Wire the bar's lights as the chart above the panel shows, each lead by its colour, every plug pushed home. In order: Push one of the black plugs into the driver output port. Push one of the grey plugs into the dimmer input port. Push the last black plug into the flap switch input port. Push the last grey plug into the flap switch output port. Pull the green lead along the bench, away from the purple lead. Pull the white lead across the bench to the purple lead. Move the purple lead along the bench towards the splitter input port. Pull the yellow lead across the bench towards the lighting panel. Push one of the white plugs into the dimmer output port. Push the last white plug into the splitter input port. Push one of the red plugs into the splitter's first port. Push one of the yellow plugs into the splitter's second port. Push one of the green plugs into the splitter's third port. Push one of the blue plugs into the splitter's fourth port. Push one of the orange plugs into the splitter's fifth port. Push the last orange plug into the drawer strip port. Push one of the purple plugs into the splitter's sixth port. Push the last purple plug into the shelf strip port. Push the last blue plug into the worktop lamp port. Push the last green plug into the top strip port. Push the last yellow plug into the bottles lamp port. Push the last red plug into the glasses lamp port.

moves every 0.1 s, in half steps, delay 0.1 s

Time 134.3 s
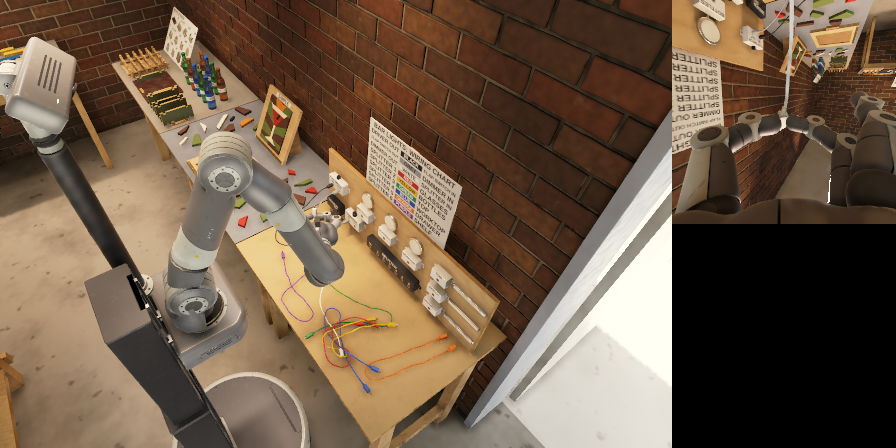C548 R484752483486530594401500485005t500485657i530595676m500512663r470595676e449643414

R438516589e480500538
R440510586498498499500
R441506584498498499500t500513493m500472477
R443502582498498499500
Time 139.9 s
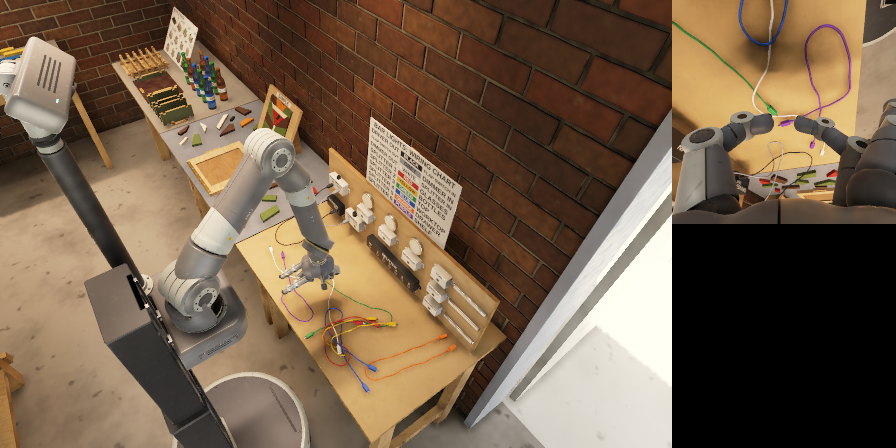C548 R490837476497598519401499489024t500475658i530625657m500523660r470625657e466675457

R541564492496538499500
R528560495498526499500
R517546498501514498500
R509524498
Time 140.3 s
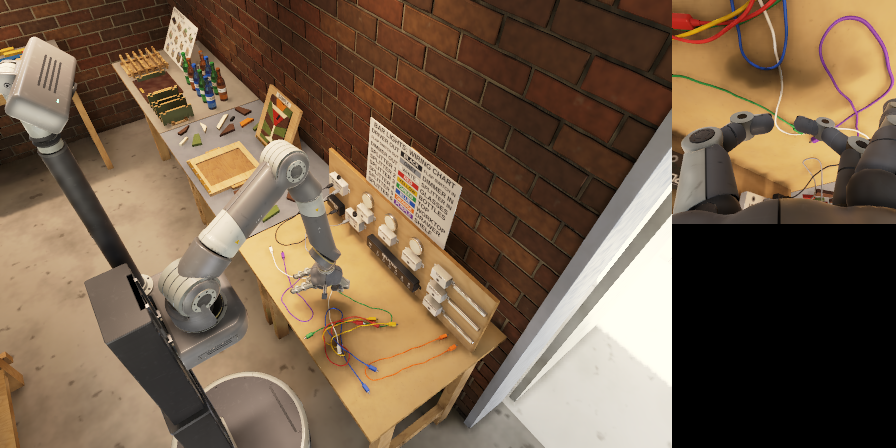C548 R497849475502598517401499514024t500475658i530625657m500523660r470625657e473686460

hold
hold
R500500500
hold
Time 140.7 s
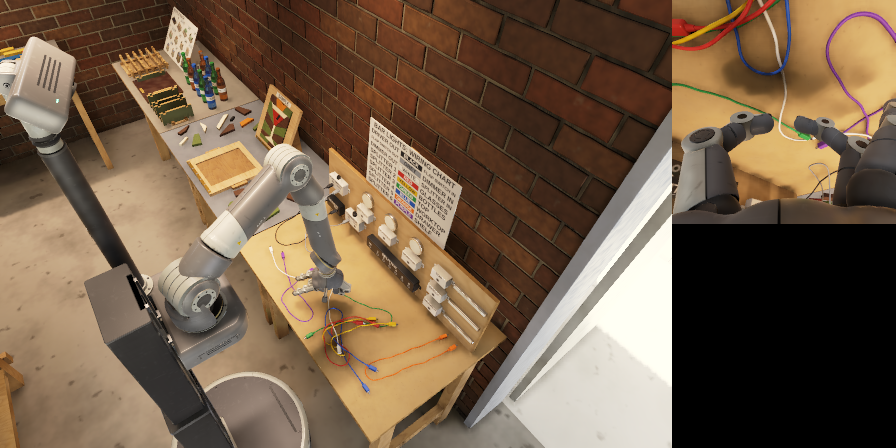C548 R498851474503598518401500515024t500475658i530625657m500523660r470625657e474687460

hold
R498520499
R497540497
R496546499
R498542499
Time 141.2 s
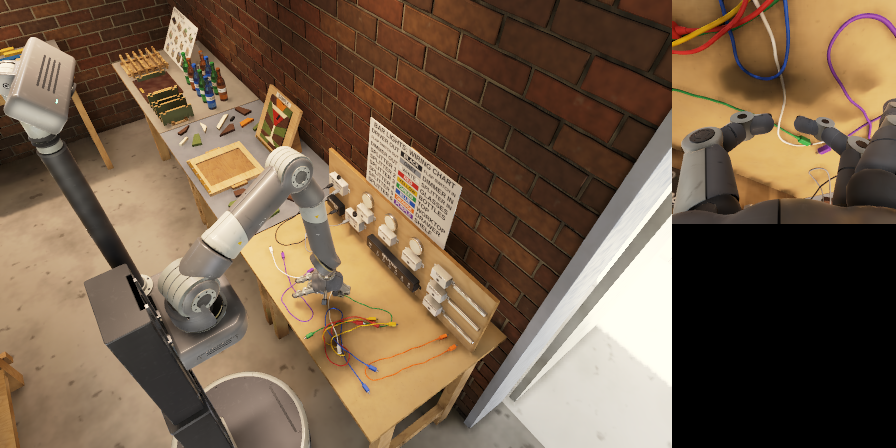C548 R498857474503598518401500515024t500475658i530625657m500523660r470625657e474693464

R499536498
R501528498500500500500
R500516500
hold
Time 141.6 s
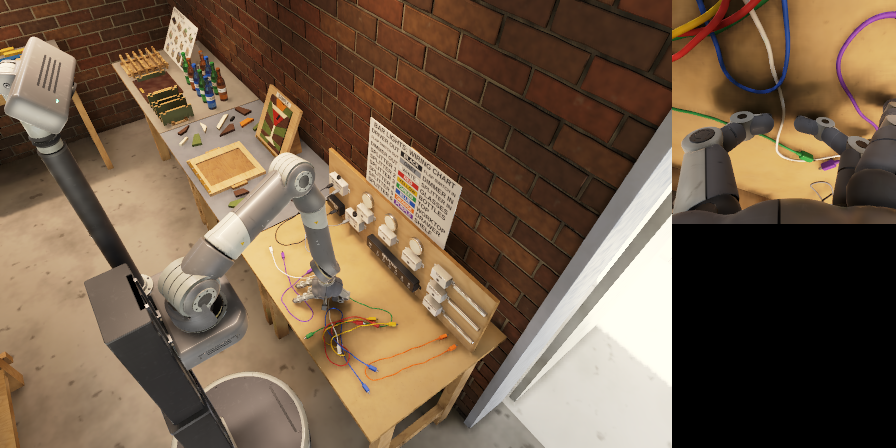C548 R497864474502598517401500515024t500475658i530625657m500523660r470625657e475699466

hold
Rt500503500m500496500
Rt500504500
Rt500504500m500495500
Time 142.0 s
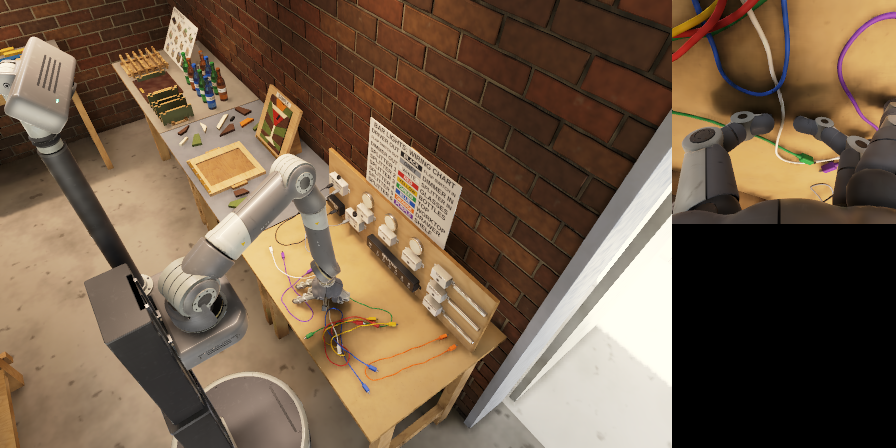C548 R497864474502598517401500515020t500477658i530625656m500520660r470625657e475699466

Rt500504500m500496500
Rm500496500
Rt500503500m500496500
Rt500503500m500496500
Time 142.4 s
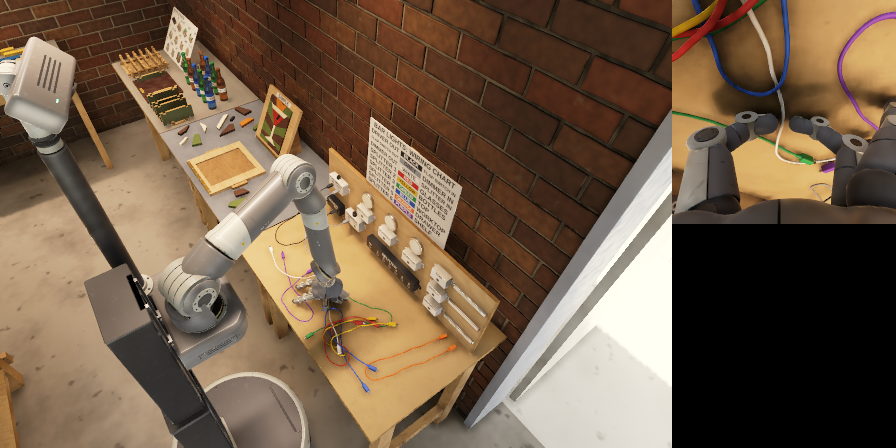C548 R497864474502598517401500515011t500481657i530625656m500515660r470625657e475699466

Rt500503500m500496500
Rt500504500m500496500
Rt500504500m500496500
Rt500504500m500496500
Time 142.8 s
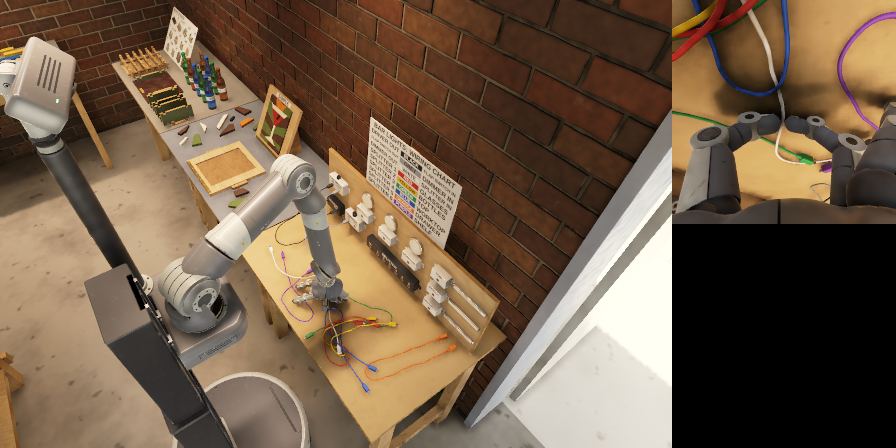C548 R497864474502598517401500515002t500485657i530625656m500510660r470625657e475699466

Rt500504500m500496500
R499498502t500504500m500496500
R497486512499496502500t500504500m500495500
R492474523499490502500t500504500
R488468532501488502500t500501499m500498498e495468486
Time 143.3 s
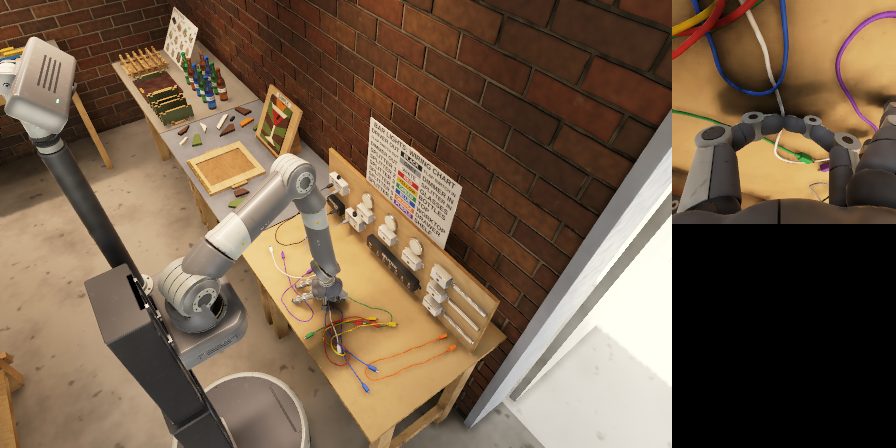C548 R497862476501598517401499513000t500488659i530625656m500508661r470625657e476696464

R480468538501486504500t500507495i500496504m500488492r500498502e492472492
R471476548499486504500t500513491i500493506m500479485r500494505
R466488553499486504500t500517488i500493506m500473480r500492507
R458496557499486504500t500517489i500492506r500492506
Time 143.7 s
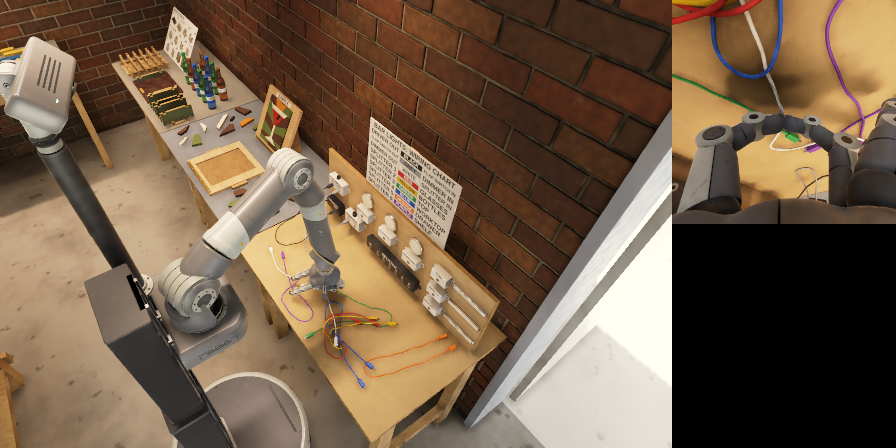C548 R492857485497598517400496502000t500488658i530620661m500507661r470621660e472692466

R458496557499486502500i500492506r500492506
R458496557501486502500i500492506r500492506
R459498555501486502500i500492505r500492505
R461498556499486502500i500492505r500492505
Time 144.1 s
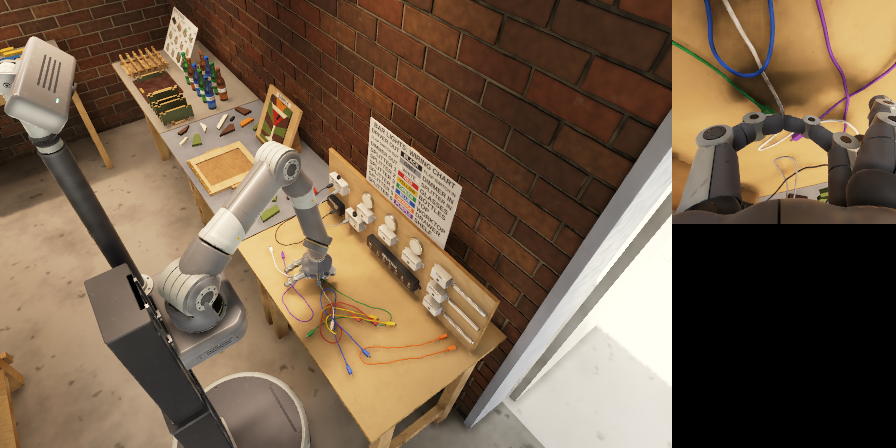C548 R482856497493598517401494491000t500489658i530611668m500507661r470612668e462693474

R460498560499486504500i500492505r500494504
R458498559499486502500i500492505r500493504
R461498556499486502500i500494503r500495503
R467498549499488502500i500497501r500498501
